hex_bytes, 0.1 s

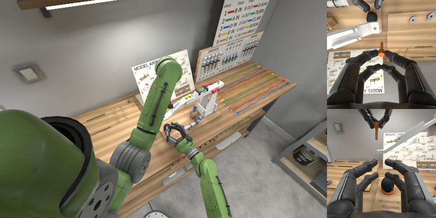R 35 634 426, -60 -8 80, 80 -2 60, 15, tips 18 -16 146, 18 15 146, -18 16 146, -18 -16 146. L -30 511 494, -18 93 33, -90 -2 -44, 11, tips 18 13 147, 18 -14 147, -18 -7 144, -18 6 144. Base. Head 29 49. Camera 758, 0 75 66, 100 0 0

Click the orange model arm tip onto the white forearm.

7FD7FD7FA800800800E068008008008008008008008008008008008008567DB7F88037DA7BFFFF800800800800800800800800800800800800800800800800800
